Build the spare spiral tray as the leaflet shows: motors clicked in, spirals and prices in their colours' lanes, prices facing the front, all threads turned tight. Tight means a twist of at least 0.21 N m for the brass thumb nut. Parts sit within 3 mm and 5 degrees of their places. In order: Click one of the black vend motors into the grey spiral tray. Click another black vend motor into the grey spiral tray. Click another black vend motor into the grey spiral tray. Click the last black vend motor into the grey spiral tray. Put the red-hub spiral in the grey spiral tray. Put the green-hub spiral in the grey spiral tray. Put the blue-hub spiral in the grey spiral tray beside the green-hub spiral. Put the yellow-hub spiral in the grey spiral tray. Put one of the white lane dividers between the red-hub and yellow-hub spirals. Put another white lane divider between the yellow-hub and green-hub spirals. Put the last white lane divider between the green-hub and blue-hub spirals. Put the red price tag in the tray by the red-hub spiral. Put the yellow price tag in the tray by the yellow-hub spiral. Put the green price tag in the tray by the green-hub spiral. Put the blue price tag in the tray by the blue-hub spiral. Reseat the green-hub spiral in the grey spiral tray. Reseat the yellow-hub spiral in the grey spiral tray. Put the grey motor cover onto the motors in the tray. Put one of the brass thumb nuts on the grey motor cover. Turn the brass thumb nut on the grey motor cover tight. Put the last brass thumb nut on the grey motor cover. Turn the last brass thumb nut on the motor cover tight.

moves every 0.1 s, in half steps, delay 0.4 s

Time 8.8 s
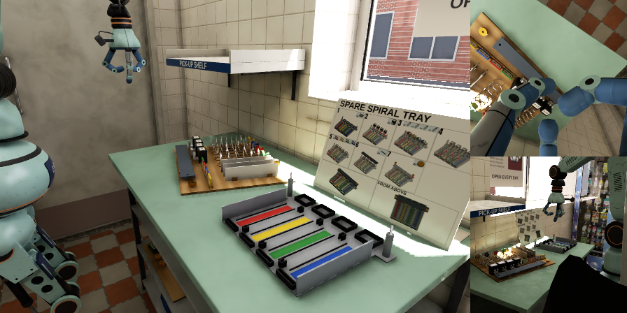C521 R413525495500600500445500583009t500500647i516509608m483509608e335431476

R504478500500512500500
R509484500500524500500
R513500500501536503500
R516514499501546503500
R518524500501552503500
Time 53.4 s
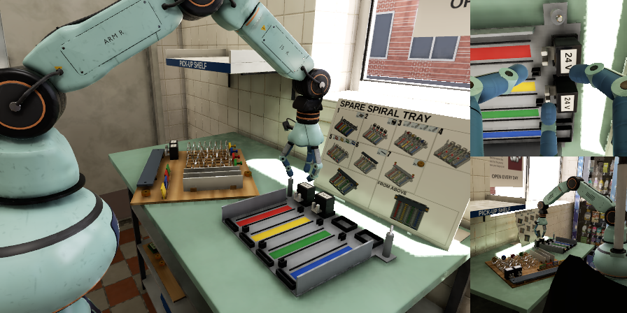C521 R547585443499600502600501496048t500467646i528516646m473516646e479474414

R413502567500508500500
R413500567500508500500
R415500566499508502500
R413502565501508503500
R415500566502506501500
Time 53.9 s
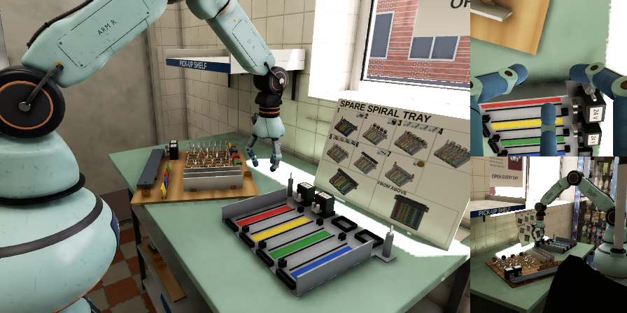C521 R521585462500600502599501489050t500467646i528516646m471516647e467465424

R413500565500506500500
R413500567499508502500
R413500567499508502500
R414502568500508500500
R413502565500506500500
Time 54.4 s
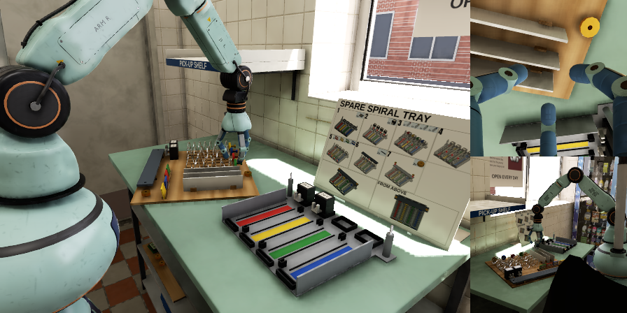C521 R497585480500600501598500482050t500467646i528516646m471516647e456462433

R413500565502506501500
R413500567501508503500
R415500566499508502500
R413502565500506500500
R413500565500506500500
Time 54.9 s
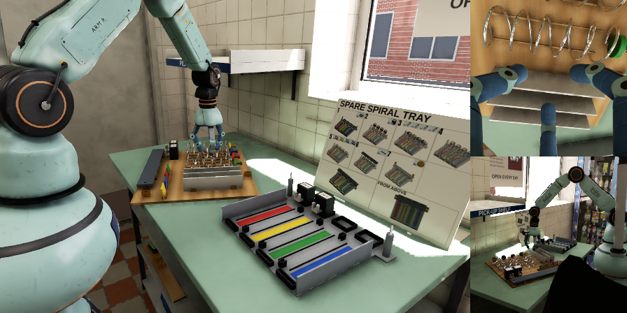C521 R474586497500600500597500475050t500467646i528516646m471516647e444462442

R415500566502508501500
R420502561502508501500
R427500560500506500500
R437500558500504500500
R451502561502504501500
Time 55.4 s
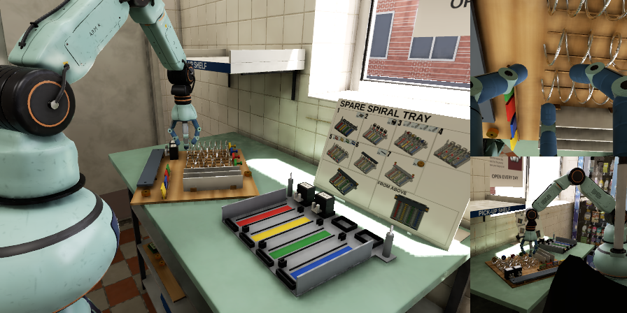C521 R450586515500600500595500469050t500467646i528516646m471516647e432466452

R470504563502506501500
R504510553
R527516537
R528520520
R515522510500500500500
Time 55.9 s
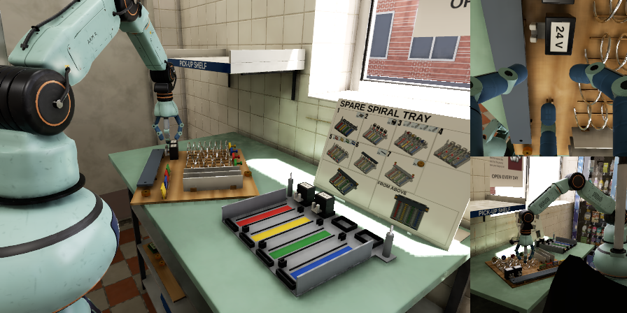C521 R431586531501600500593499463050t500467646i528516646m471516647e423473460

R505514503
hold
hold
R501502498
R499506497
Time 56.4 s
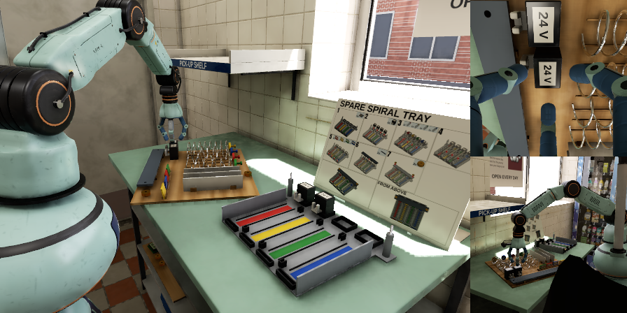C521 R434590540500600500592500461050t500467646i528516646m471516647e424484466

R498510499
R498512499
R498512499
R499512497
R501512498502500501500
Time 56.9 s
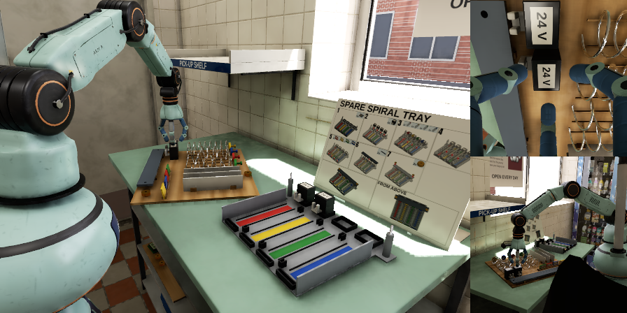C521 R435591540500600500592500461050t500467646i528516646m471516647e424484466

R500510500
R500510500
R500510500
R500512500
R500512500
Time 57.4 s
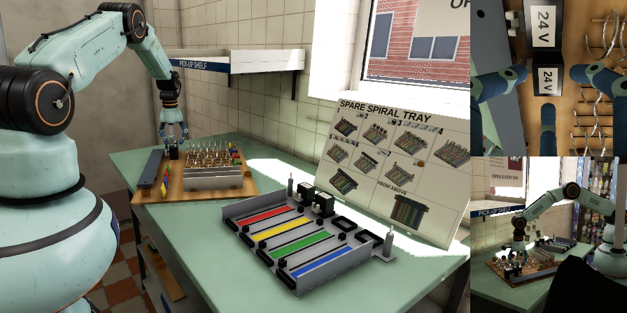C521 R434594540500600500592500462050t500467646i528516646m471516647e424486467

R500510500
hold
hold
hold
Rt500511500i490494500m510494500
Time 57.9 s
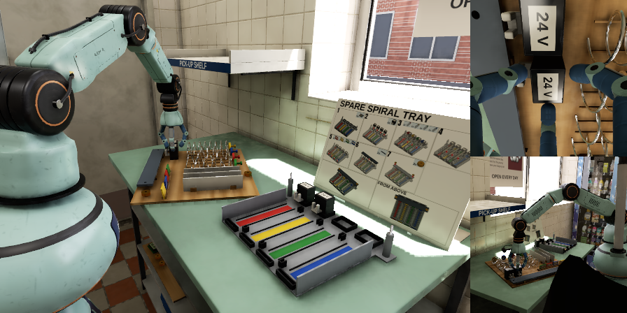C521 R434597540500600501592500461050t500467646i528516646m471516647e424487467

hold
Rt500511500i490494500m510495500
Rt500505497i493495496m507496496
Rt500515492i481488488m519489488
Rt500518491i478486486m523487486
R500490500m521489489
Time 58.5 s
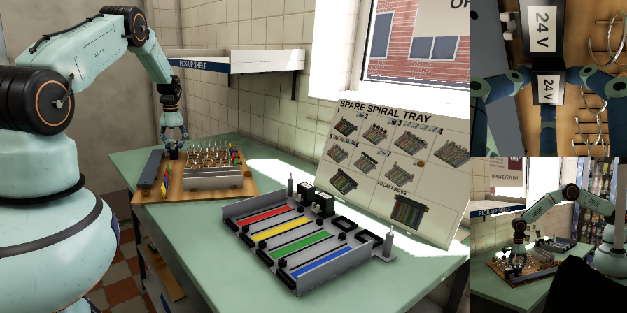C521 R434598540500600501592500461038t500473647i523514647m476513647e425488467

R500476500t500517492m520490490
R495458497
R486442491i480487489
R486436478t500519491i477485486m522487487
R498438457499498502500t500522489i474483483m525485484
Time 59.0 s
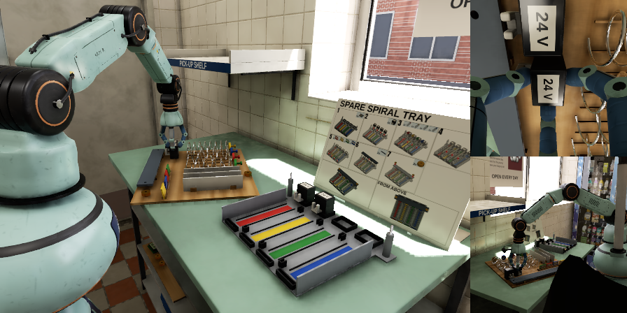C521 R434597540500600501592500461034t500474646i522513645m479512645e424487467

R522450444497496501500t500524487i471482480m528484481
R547468438498494499500m528484482
R563486437500494500500
R574494433500494500500
R579498432498494499500
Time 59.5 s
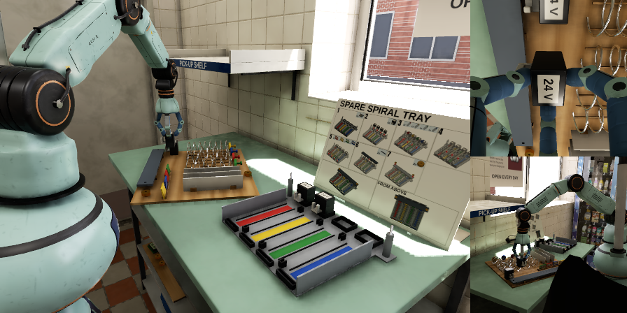C521 R433582533500600501593501463033t500475645i521513645m479511645e423475461

R583498429498494499500
R585498430498492499500
R585498430500492500500
R584498427500494500500i472480480
R584498427498494499500
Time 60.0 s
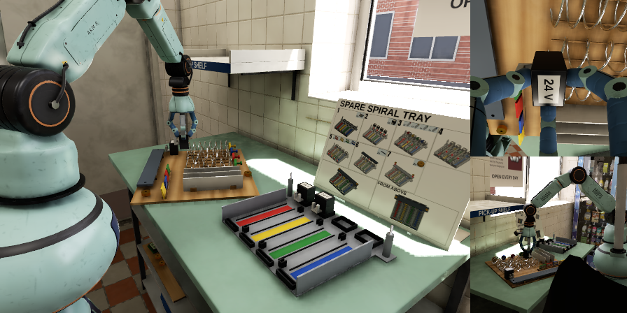C521 R450579517500600501595500467033t500475645i521513645m479511645e432463450

R586498428498492499500
R586500428498492499500
R586498428498494499500
R584498427498494499500
R583498429500494500500
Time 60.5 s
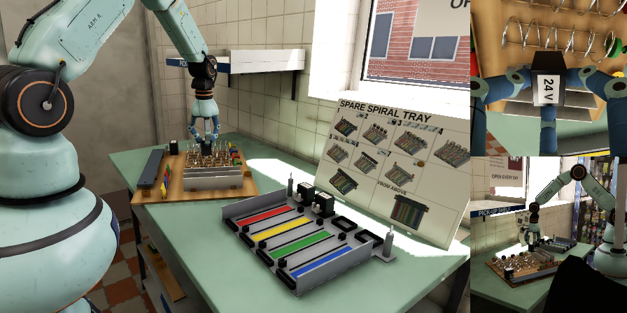C521 R475579496500600500597501474033t500475645i522513645m479511645e443458440

R585498430500492500500
R586498428499492497500
R584500427499494497500
R583498429498494499500
R583498429498492499500
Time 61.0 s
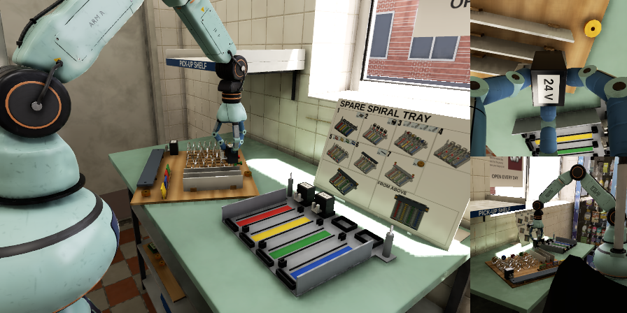C521 R498578477499600500598501481033t500475645i522513645m479511645e453458430

R586498428500492500500t500524488i472480480m527485483
R586498428500494500500
R583498429499494497500
R584498427499492497500
R583498429498492499500
